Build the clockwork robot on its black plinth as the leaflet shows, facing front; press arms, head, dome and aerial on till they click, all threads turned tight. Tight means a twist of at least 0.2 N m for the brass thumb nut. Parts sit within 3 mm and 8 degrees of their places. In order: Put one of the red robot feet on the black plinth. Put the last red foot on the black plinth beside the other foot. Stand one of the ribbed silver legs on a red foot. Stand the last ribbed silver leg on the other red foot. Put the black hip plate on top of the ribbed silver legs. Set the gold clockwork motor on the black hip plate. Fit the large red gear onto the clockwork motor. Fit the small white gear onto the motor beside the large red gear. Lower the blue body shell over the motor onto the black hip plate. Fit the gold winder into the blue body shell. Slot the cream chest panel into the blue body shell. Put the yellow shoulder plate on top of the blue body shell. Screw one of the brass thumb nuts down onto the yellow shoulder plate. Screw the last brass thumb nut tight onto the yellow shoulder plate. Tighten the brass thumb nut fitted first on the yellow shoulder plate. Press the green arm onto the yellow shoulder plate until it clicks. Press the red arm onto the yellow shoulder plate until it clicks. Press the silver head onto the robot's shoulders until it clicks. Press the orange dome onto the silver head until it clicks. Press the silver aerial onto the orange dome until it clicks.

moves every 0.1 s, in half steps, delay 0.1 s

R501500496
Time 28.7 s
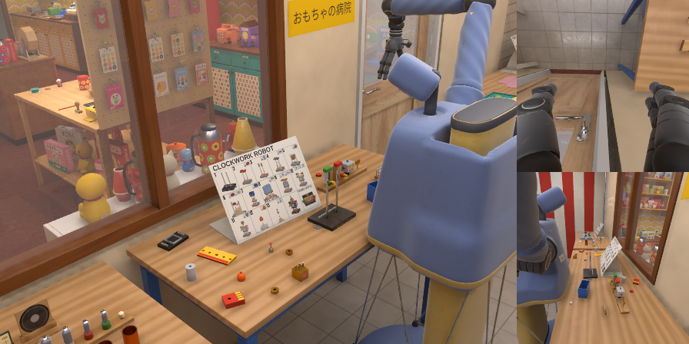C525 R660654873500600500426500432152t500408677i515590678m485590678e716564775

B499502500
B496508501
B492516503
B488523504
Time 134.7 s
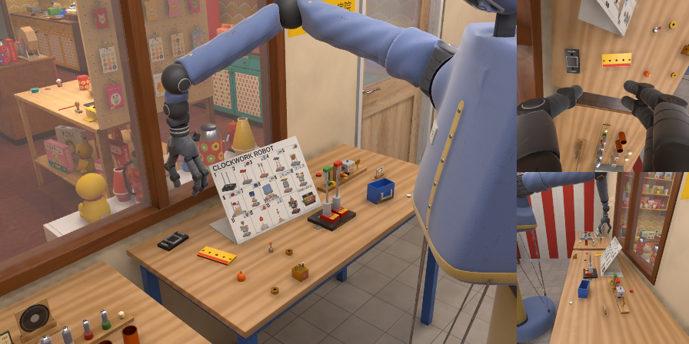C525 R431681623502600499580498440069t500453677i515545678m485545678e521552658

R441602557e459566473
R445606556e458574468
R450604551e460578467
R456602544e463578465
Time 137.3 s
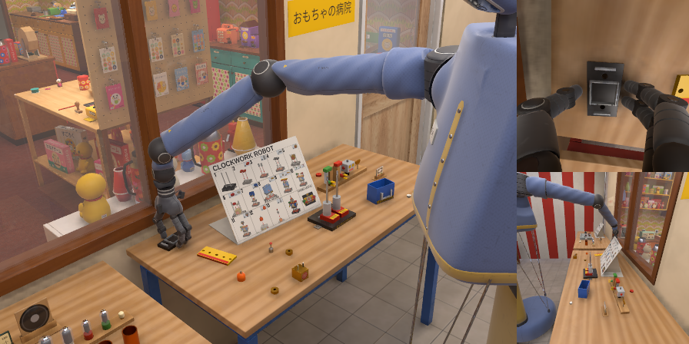C525 R411739645500600500581500441070t500453677i515545678m485545678e506596642

Rt500505500
Rt500505500i500495500m500495500
Rt500505500m500495500
Rt500505500i500495500m500495500
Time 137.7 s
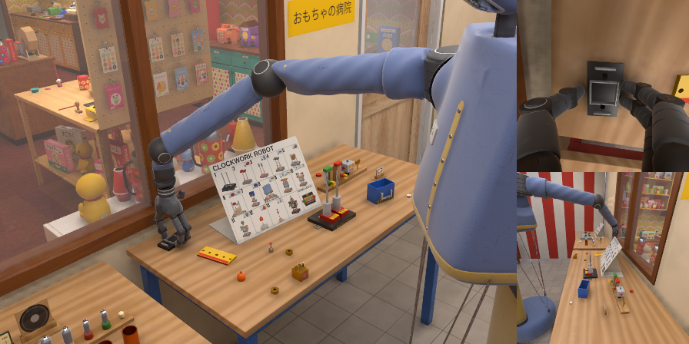C525 R411739645500600500581500441059t500458677i515540678m485540678e506596642

R502502498t500506500i500495500m500495500
Ri500495500m500495500
Rt500504499i500498500m500498500
Rt500512497i500493498m500492498
Rt500519495i500487497m500487497
Rt500521494i500485496m500485496
Ri500484497m500484497
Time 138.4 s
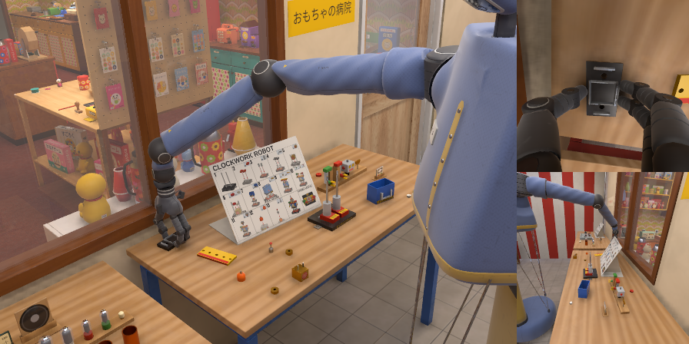C525 R411739645500600500581500441052t500462676i515537677m485537678e506596642

hold
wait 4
R502474498
R504444499
R520414494
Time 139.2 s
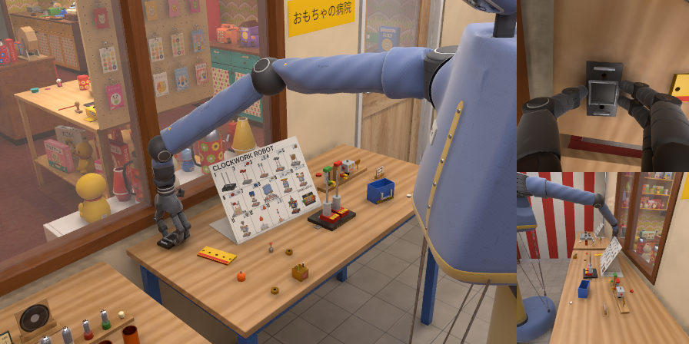C525 R411736645500600500580500441052t500462676i515537678m485537678e506595643

R541398482500502500500e534422552
R568404470
R595424459500502498500
R610450454500504498500
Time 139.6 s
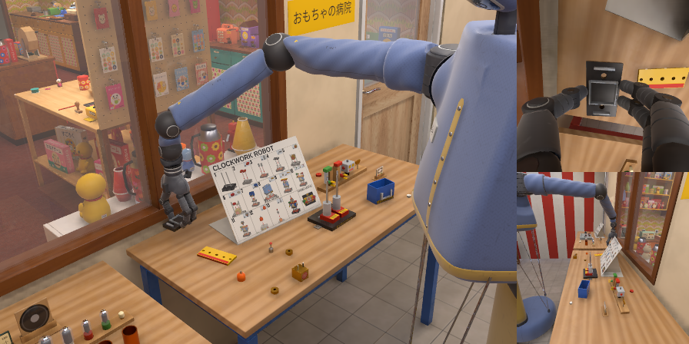C525 R426714639499600501579501439052t500462676i515537678m485537678e520576660

R617464452498504498500e568472562
R622474449e566476555
R624480449498502498500
R625484451498504498500
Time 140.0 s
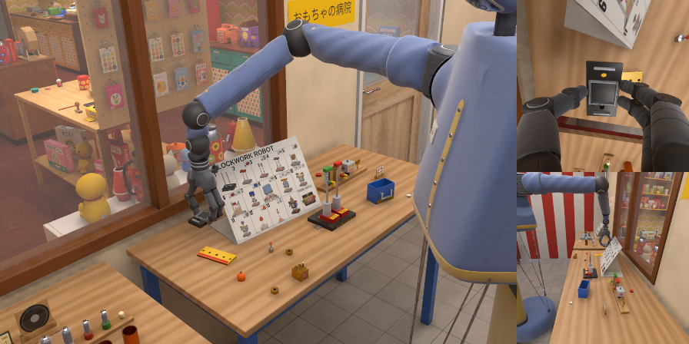C525 R452708628498600501578502437052t500462676i515537678m485537678e535571674

R627486454498504498500e562500542
R628482466498504498500e567494541
R629480483499504496500e580496548
R630476504499504496500e593498551
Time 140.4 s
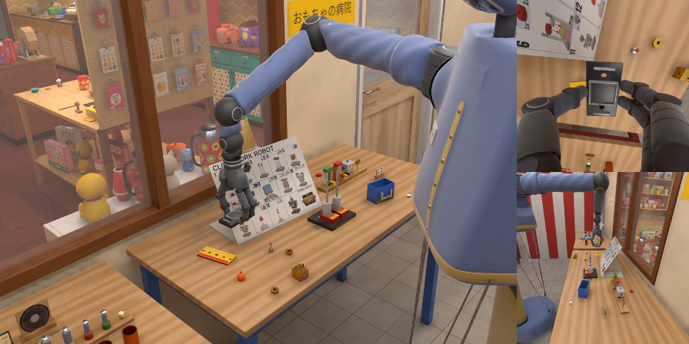C525 R476705621498600500576502435052t500462676i515537678m485537678e547570681

R628472524498506498500e608502550
R619470546
R611468565500504498500
R598468579501504496500
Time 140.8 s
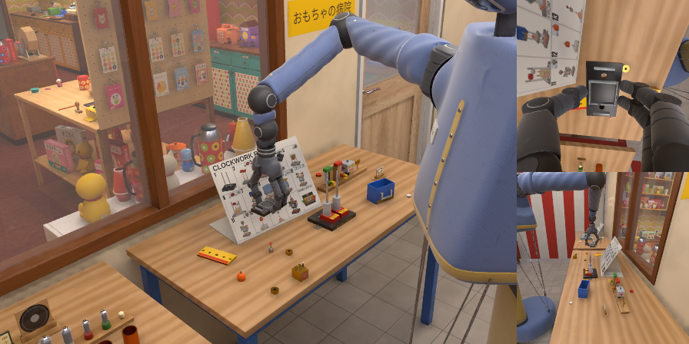C525 R506697630498600500574501432052t500462676i515537678m485537678e581572696

R588468587501504496500
R582468594500504498500
R578468593500504498500
R558476570
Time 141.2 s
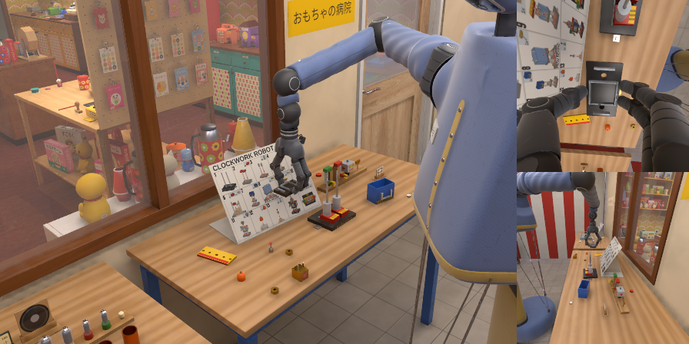C525 R524690649498600499572500430052t500462676i515537678m485537678e614579701

R534488540
R521492527503502497500
R520492523
R520492523
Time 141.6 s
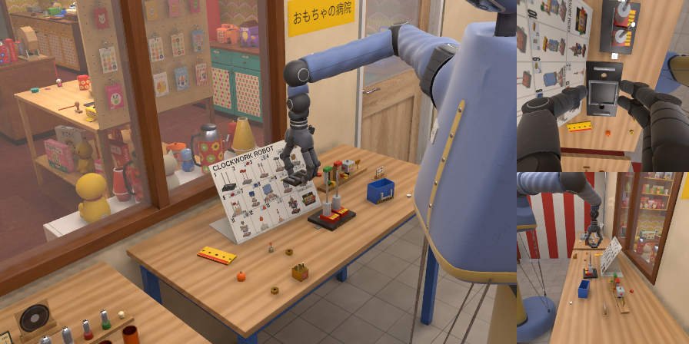C525 R530687657500600499571500430052t500462676i515537678m485537678e624582701

R520494523
R520494521
R522494521
R533494536500502500500e550500497
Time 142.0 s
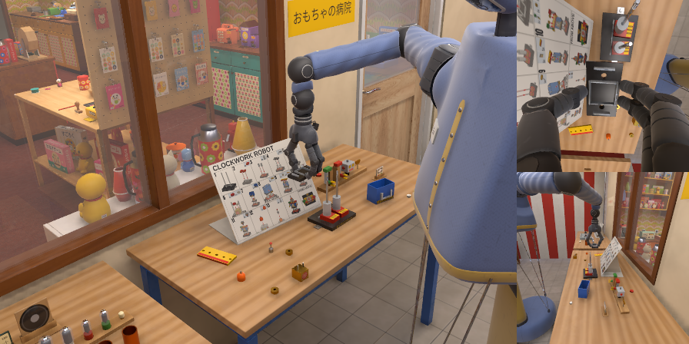C525 R534686662500600500571500430052t500462676i515537678m485537678e632584701

R542498550e563494493
R540510543e552488495
R522518523e525488497
R508516508e508490500
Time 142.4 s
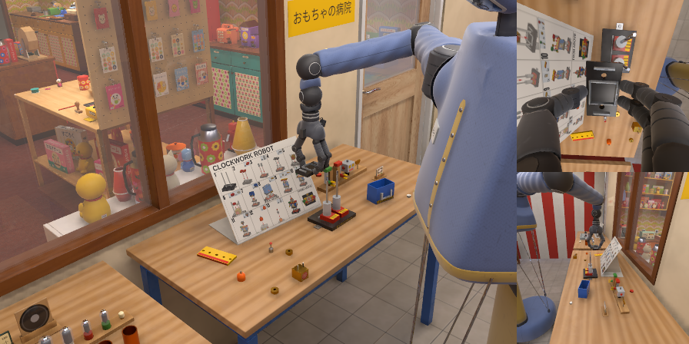C525 R541688671500600499570500429052t500462676i515537678m485537678e641583700

Re502490500
R502502498
hold
hold
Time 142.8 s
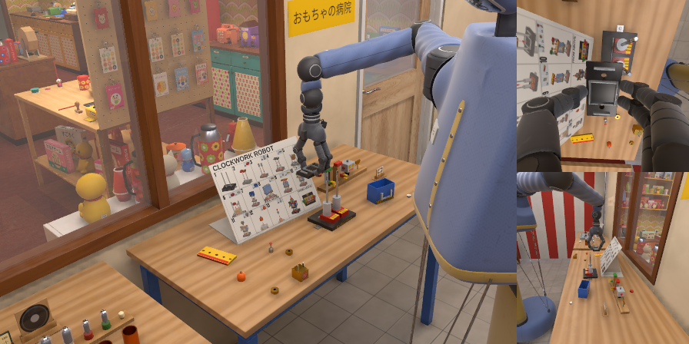C525 R541688672500600500570500429052t500462676i515537678m485537678e641581700

hold
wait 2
R519500498
R539500500e540486494
R557500502
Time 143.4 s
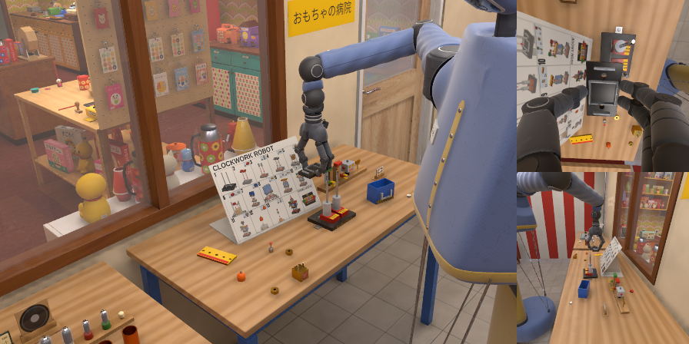C525 R545688672500600500570500429052t500462676i515537678m485537678e646580699

R563500503498500500500
R563502503
R554504504
R536510502e523438491
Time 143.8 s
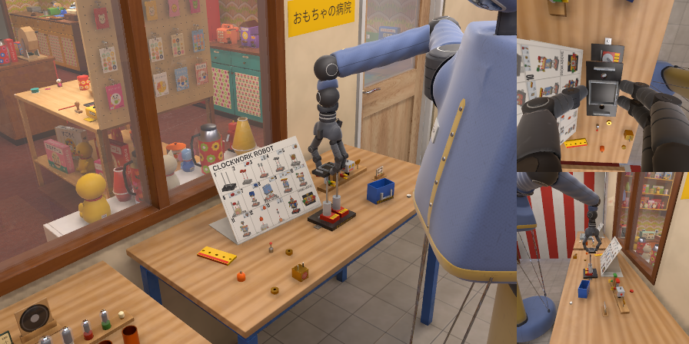C525 R557689673500600499570499429052t500462676i515537678m485537678e656578696

R521514498e497430497
R511514498
R507514497
R503514497
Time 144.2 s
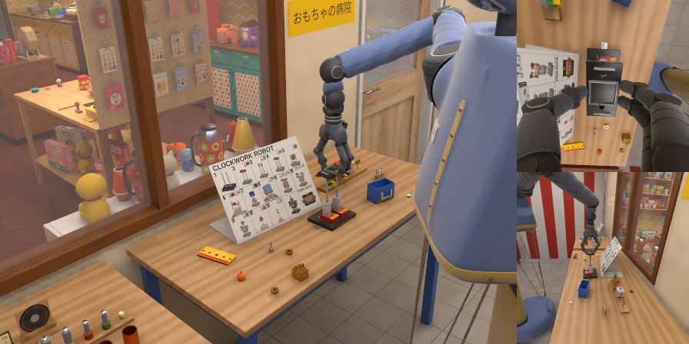C525 R561692673500600499570499429052t500462676i515537678m485537678e658569695

R500510498
R500510498
hold
hold
R493494496
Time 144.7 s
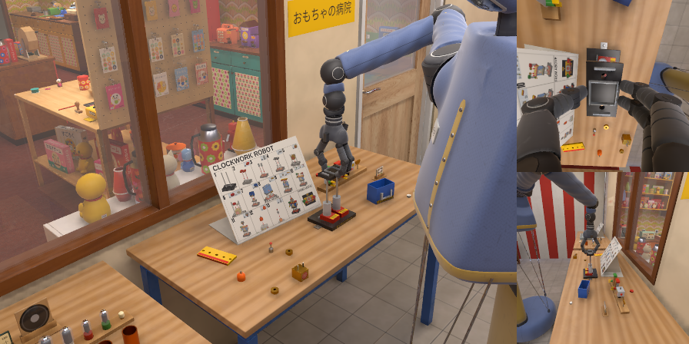C525 R561692673500600499570500429052t500463676i515537678m485537678e659569695

R482482496e487496503
R460482493e461496510
R441490489
R435498490
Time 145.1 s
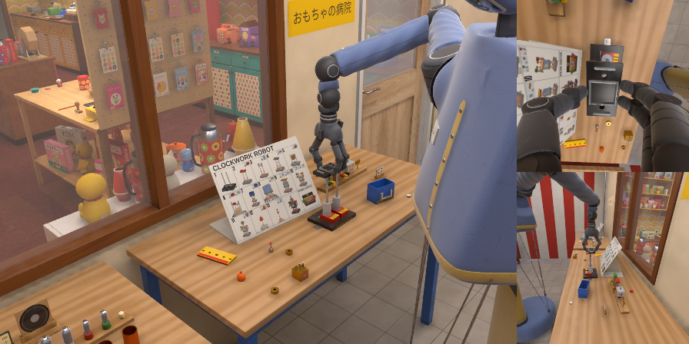C525 R552689672500600499570499429052t500463676i515537678m485537678e650570697

R441502491500502500500t500519496i500483496m500483496
R459500493
R473500494
R487500495
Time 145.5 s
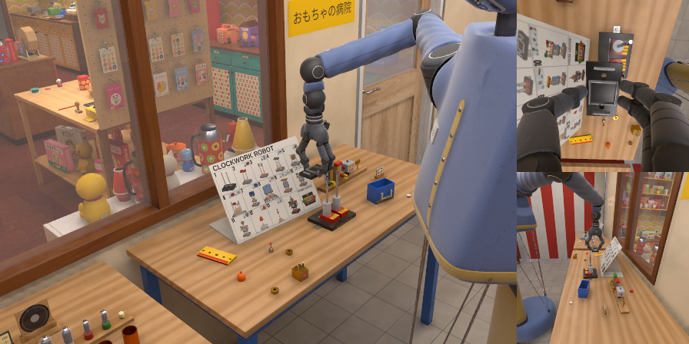C525 R542689671500600499570499428052t500462677i515537678m485537678e640573700

R497500497
hold
hold
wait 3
R518498500
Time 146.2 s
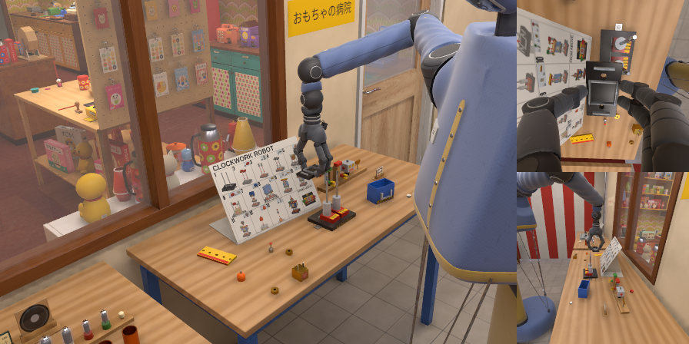C525 R542689671500600499570499428052t500462677i515537678m485536678e640573700

R538496502
R554496506
R562496507500498500500
R562498507e561478485
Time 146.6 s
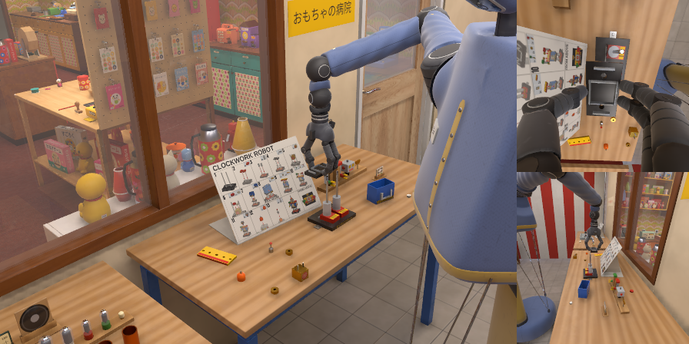C525 R550688673500600499570499428052t500462677i515536678m485536678e647570698

R554502506e554484485
R538508502e535490489
R520514500e515494495
R508514500
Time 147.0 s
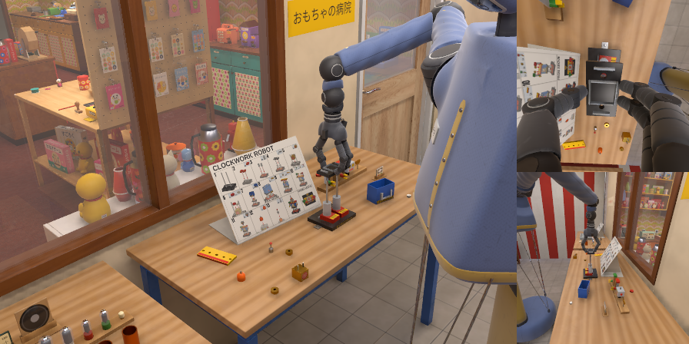C525 R560689674500600499570499429052t500462677i515536678m485536678e658566695

R502512498
R501510496
R499510496
hold
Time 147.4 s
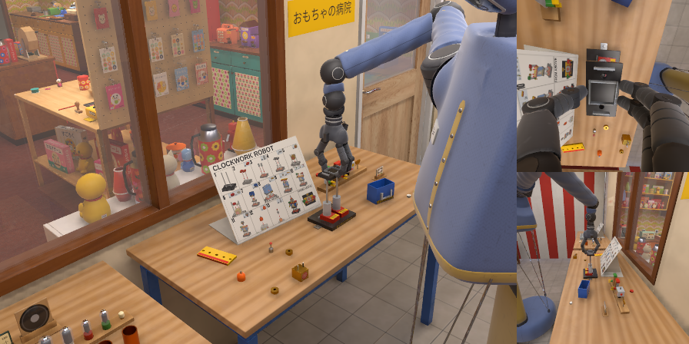C525 R561692674500600499570499429052t500462677i515536678m485536678e658566695

hold
hold
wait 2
R498502498
hold
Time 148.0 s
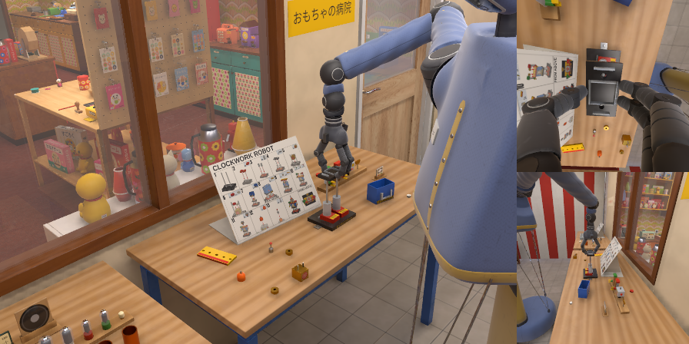C525 R561693674500600499570499429052t500462677i515536678m485536678e657567696

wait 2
R502502498
R502506498
R502508498
R502508498
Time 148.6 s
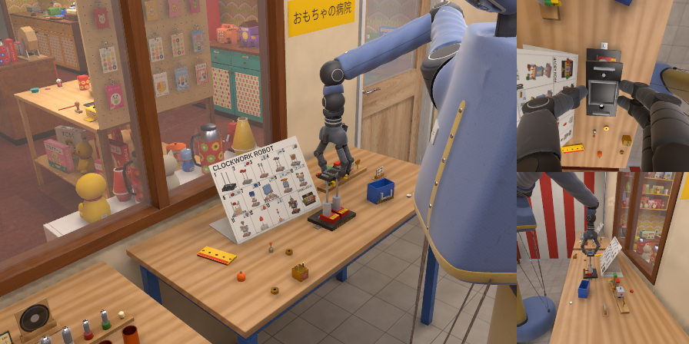C525 R561693674500600499570499429052t500462677i515536678m485536678e657567696

R502510498
R503510497
R501510496
R500510498
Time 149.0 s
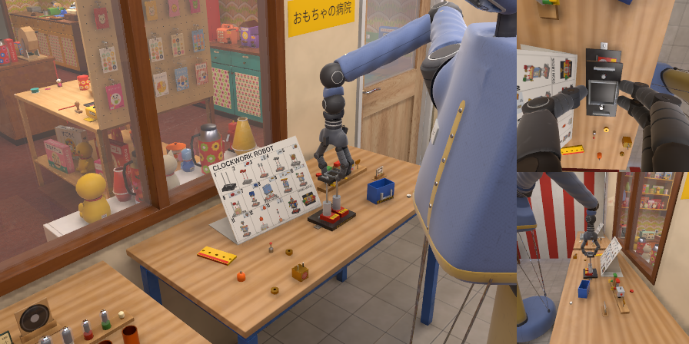C525 R561696674500600499570499429052t500462677i515536678m485536678e656567696

R500508498
R500498498
hold
hold
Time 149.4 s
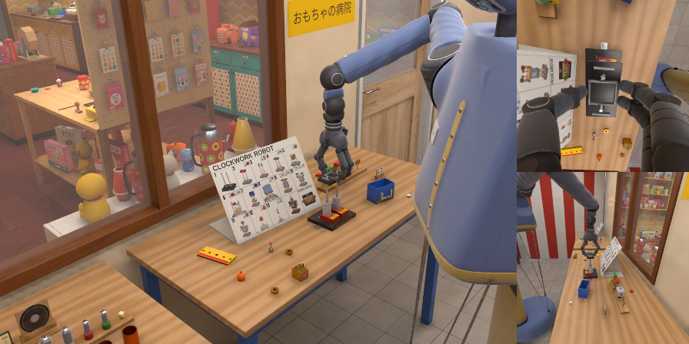C525 R561696674500600499570499429052t500462677i515536678m485536678e656567696

hold
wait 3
R498498498
hold
R498500498
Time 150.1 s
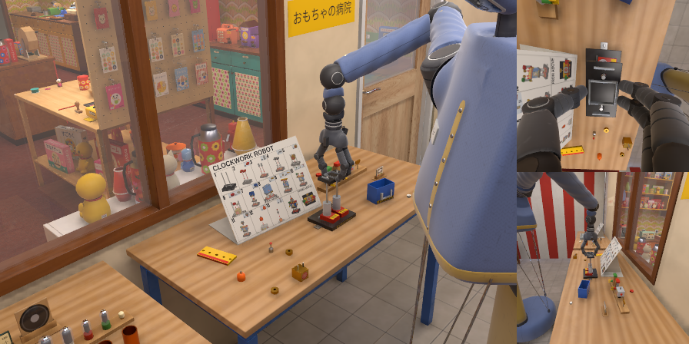C525 R561696674500600499570499429052t500462677i515536678m485536678e656567696

R500504498
R500506498
R501506496
R501506496
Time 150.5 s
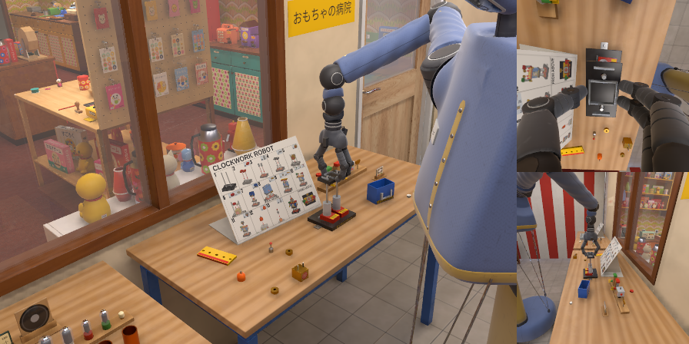C525 R561697674500600499570499429052t500462677i515536678m485536678e655567696

R500506498
hold
hold
R501518496
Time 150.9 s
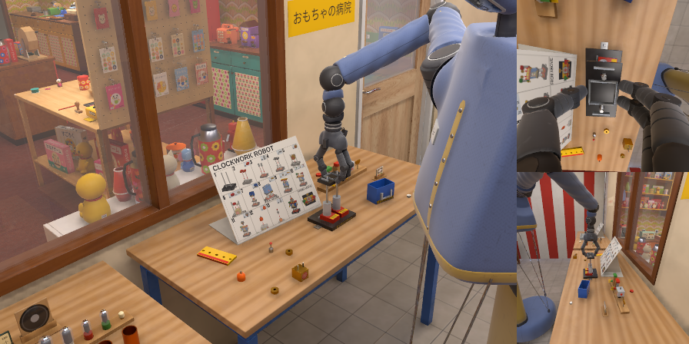C525 R561698674500600499570499429052t500462677i515536678m485536678e655567696

R499540496502500500500
R498560498
R499570496502500498500
R499564496
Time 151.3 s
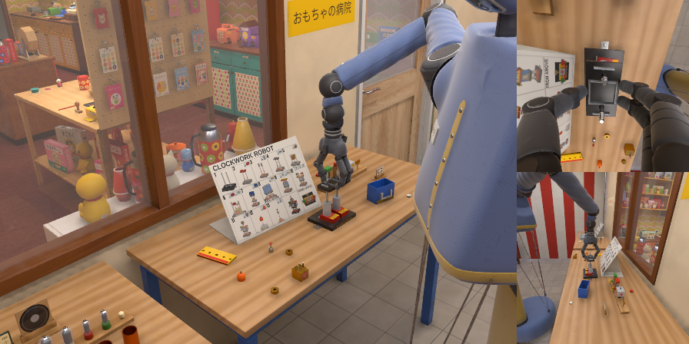C525 R561708674501600500570499429052t500462677i515536678m485536678e648569698

R499552496502502500500
R501536496
R501522496502500500500
R499512496
